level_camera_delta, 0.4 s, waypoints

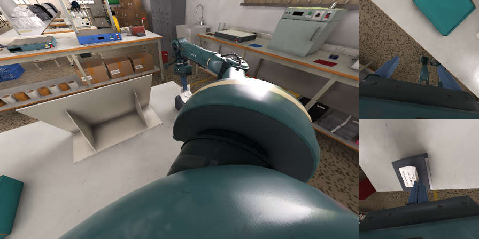R 29 358 614, 14 97 -20, -53 24 81, 0. L -483 179 -153, 0 100 0, 47 0 88, 100. Base. Head -62 45. Camera 1287, 0 71 71, 100 0 0

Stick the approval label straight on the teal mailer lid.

R514451476500500500500 L500500500 B500500500 E501500
